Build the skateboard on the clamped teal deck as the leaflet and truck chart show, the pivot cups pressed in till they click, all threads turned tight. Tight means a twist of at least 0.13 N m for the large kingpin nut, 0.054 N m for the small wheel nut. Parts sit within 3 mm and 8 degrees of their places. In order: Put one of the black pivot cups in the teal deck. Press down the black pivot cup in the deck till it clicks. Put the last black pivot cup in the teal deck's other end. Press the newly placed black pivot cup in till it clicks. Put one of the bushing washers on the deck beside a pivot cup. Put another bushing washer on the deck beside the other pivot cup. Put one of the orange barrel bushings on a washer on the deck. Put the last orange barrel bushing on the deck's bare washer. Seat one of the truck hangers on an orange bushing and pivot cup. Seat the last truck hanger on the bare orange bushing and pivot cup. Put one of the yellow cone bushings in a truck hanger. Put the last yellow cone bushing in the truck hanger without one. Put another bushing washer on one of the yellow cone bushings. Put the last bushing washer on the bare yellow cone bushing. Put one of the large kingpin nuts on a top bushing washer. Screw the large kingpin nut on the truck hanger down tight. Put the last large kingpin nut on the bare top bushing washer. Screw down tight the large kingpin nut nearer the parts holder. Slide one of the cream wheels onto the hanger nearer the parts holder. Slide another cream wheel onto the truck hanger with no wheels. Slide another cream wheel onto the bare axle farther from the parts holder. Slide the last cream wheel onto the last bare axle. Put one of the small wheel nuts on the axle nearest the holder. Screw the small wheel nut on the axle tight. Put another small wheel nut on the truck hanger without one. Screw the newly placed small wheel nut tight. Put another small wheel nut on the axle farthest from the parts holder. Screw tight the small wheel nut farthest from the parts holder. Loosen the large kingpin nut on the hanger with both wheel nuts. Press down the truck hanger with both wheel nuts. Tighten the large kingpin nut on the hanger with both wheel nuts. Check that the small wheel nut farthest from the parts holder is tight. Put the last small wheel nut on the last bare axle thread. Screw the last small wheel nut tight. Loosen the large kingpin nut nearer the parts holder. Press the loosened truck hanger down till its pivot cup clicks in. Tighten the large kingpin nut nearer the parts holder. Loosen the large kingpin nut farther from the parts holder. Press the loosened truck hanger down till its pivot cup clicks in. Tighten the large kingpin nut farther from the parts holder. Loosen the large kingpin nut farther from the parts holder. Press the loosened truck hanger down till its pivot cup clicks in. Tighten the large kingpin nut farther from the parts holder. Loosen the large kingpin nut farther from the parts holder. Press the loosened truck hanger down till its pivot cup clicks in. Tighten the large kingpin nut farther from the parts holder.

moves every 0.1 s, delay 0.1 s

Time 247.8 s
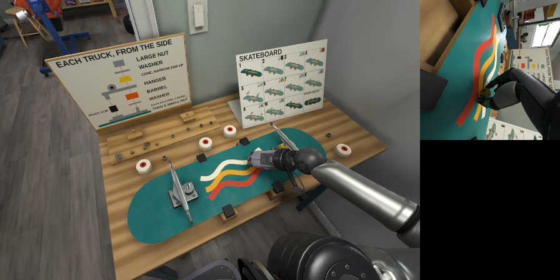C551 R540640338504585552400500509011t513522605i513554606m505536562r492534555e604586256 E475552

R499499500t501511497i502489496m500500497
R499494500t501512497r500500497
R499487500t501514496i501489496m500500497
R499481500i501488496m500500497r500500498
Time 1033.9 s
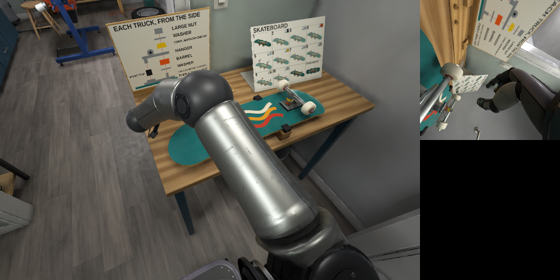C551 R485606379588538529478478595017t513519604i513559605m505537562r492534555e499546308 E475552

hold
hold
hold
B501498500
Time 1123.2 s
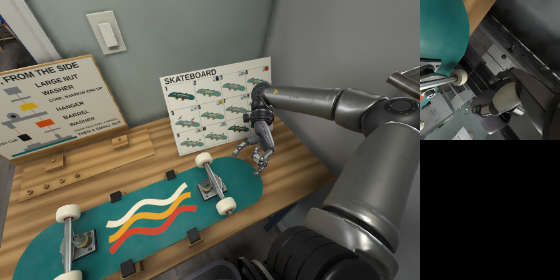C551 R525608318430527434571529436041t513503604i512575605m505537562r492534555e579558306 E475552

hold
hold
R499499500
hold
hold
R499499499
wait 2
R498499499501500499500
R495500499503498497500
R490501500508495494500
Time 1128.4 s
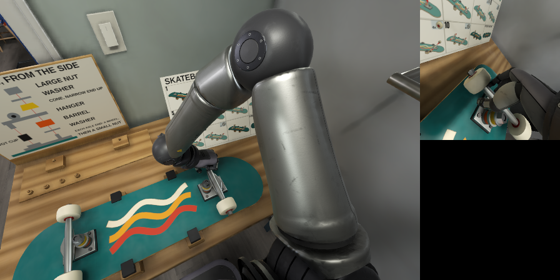C551 R497631327500600500590500543017t512519605i513559605m505536562r492534555e518527305 E475552

hold
hold
R499499499
R498499498
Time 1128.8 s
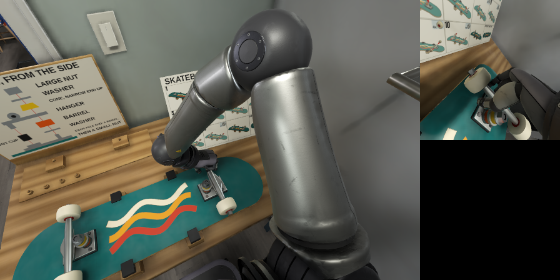C551 R497631327500600500590500543017t512519605i513560605m505536562r492534555e518527305 E475552

R497499498
Ri500499500
hold
Ri500497500
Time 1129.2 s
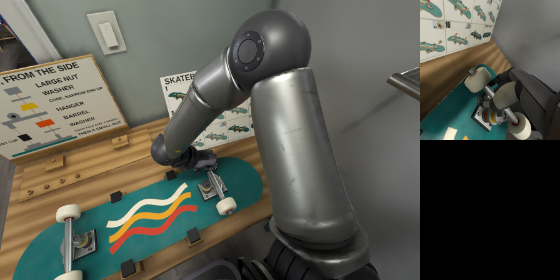C551 R497631326500600500590500543018t512519605i513561606m505536562r492534555e518527305 E475552

hold
Ri500496499
hold
hold
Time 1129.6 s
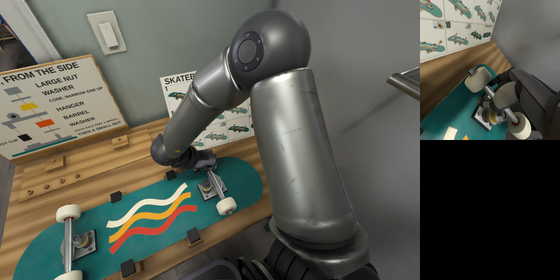C551 R497631326500600500590500543017t512519605i512561606m505536562r492534555e518527305 E475552

Ri500496499
hold
R498499498
R497499498i500495500
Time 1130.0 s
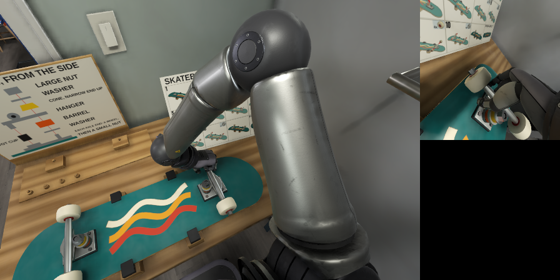C551 R497631326500600500590500543017t512519605i512561605m505536562r492534555e518527305 E475552

hold
R497499498
R497499498i501494499
Ri501493499
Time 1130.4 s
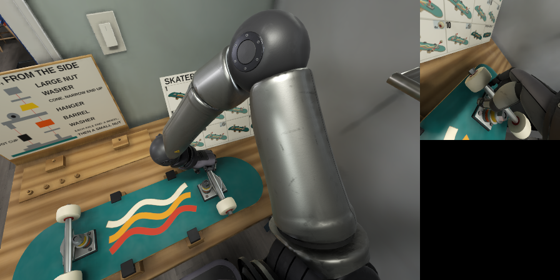C551 R496631326500600500590500543018t512519605i512562606m505536562r492534555e517527305 E475552

hold
hold
R497499498i501492498
R496499497
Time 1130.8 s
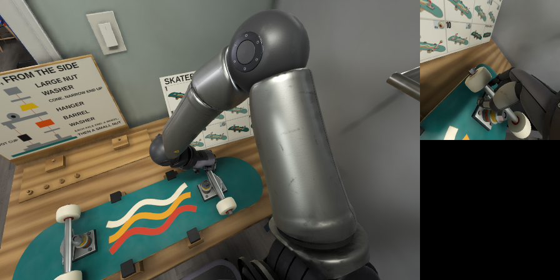C551 R496631326500600500590500543018t512519605i512562606m505536562r492534555e517527305 E475552

Ri501491498
R495499497
Ri501490498
Ri501489498
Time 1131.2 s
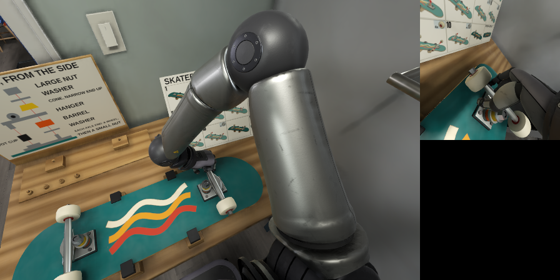C551 R496631326500600500590500543018t512519605i513562605m505536562r492534555e517528305 E475552

hold
Ri501488498
Ri501487498
hold
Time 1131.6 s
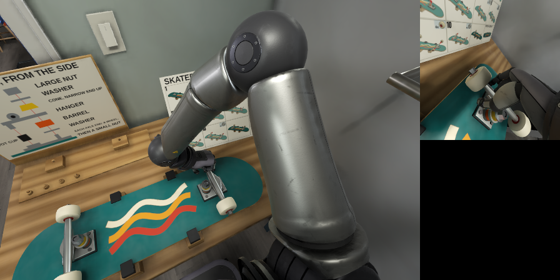C551 R495631326500600500590500543018t512519605i513563605m505536562r492534555e517528305 E475552

R499499499i501486497
R503499501
R507499502i502485497
R510499504
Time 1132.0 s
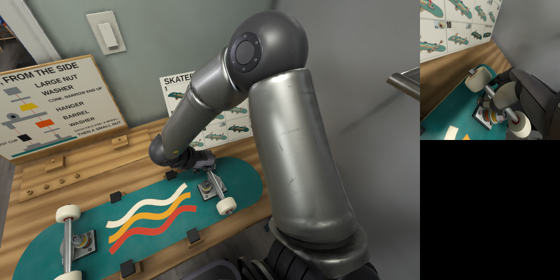C551 R496631326500600500590500543017t512519605i512561605m505536562r492534555e517528305 E475552

R509499503
R506499502i501493498
Ri500497499
Ri499501500
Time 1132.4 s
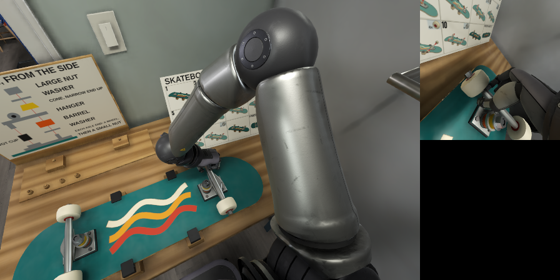C551 R499631328500600500590500543012t512519605i514550603m505536562r492534555e520527306 E475552

Ri499503501
Ri499505501
Ri499508502
hold
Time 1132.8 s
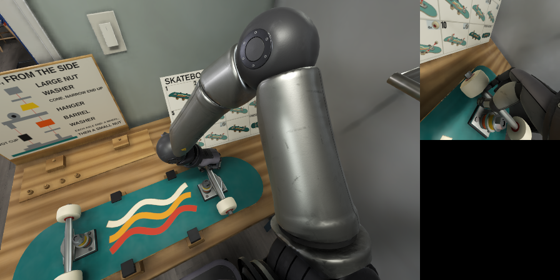C551 R500631328500600500590500543013t512519605i513552604m505536562r492534555e520527306 E475552

R500499500i500505501
hold
hold
Ri500501500
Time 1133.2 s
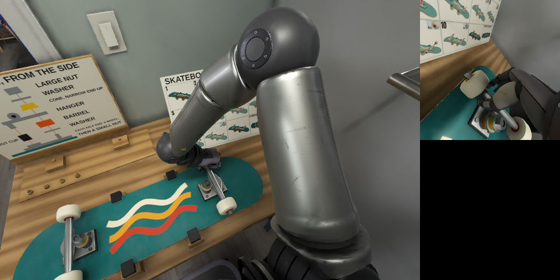C551 R500631328500600500590500543016t512519605i513559605m505536562r492534555e520527306 E475552

R500499499
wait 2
R496499498
R492499496
R490500495
R490500494
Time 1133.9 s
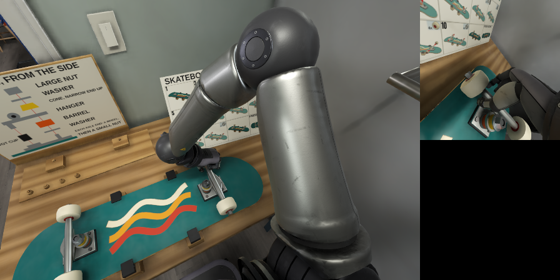C551 R499631328500600500590500543017t512519605i513560605m505536562r492534555e520527305 E475552

R491500495
R492499495
R493499496
R493499496i500496500e494500497
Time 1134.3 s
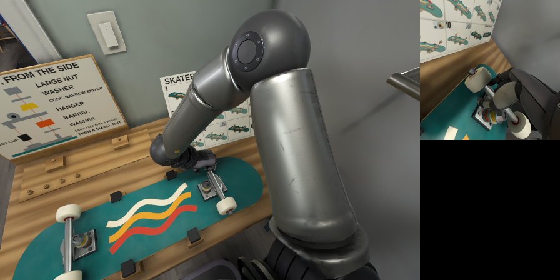C551 R496631326500600500590500543018t512519605i513563606m505536562r492534555e517528305 E475552

Ri500494499
Ri500492499
Ri500490499
Ri500488499
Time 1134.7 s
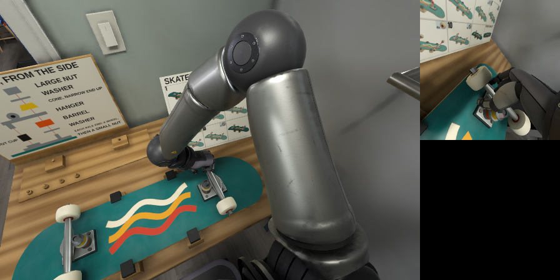C551 R495631326500600500590500543020t512519605i512566606m505536562r492534555e516527304 E475552

Ri500487498
Ri501486498
Ri501485498
Ri502485497
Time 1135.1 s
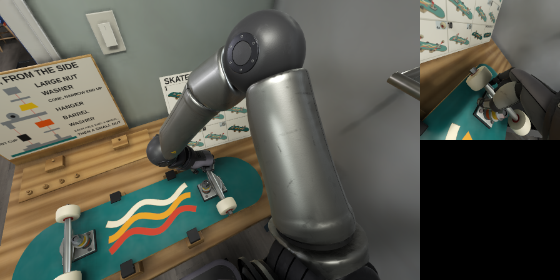C551 R495631326500600500590500543020t512519605i512565606m505536562r492534555e516527304 E475552

Ri502484497
Ri502483497
Ri502483496
Ri502482496
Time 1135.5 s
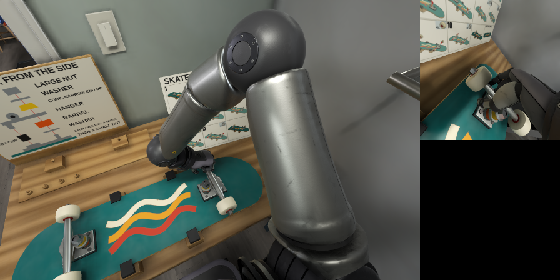C551 R495631326500600500590500543019t512519605i512564606m505536562r492534555e516527304 E475552

Ri502482496
Ri502482496
Ri502481496
hold
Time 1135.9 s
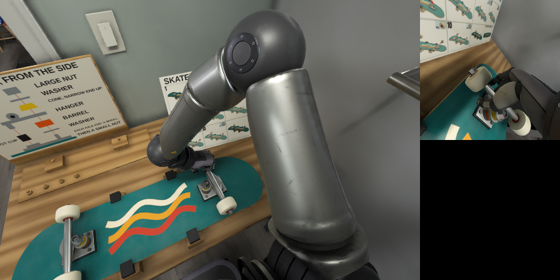C551 R495631326500600500590500543018t512519605i512563605m505536562r492534555e516527304 E475552

Ri502480495
hold
Ri502480495
Ri502479495
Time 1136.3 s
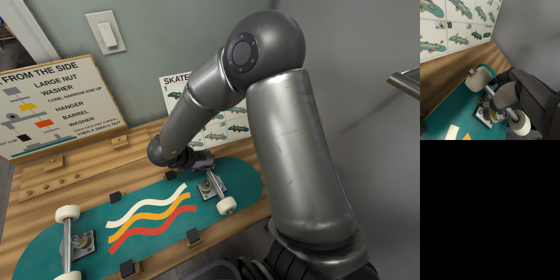C551 R495631326501600500590500543018t512519605i512562606m505536562r492534555e515527304 E475552

Ri503479494
hold
Ri503479494
Ri502479494
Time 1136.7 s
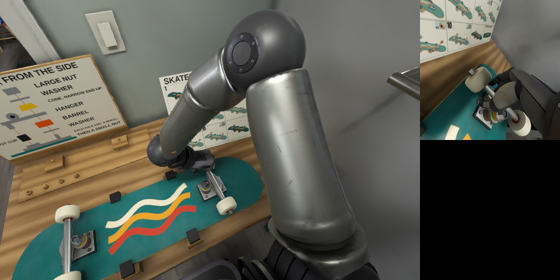C551 R495631326501600500590499543017t512519605i513561605m505536562r492534555e515527304 E475552

hold
Ri503479494
hold
hold
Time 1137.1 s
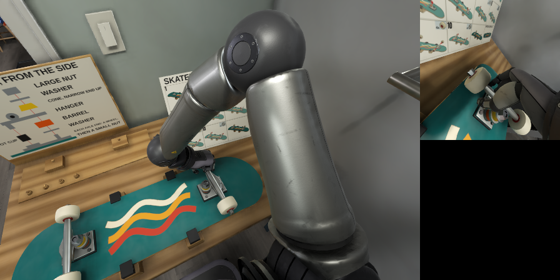C551 R495631326500600500590500543017t512519605i512560605m505536562r492534555e515527304 E475552

hold
R497499497
R500499498
R502499499
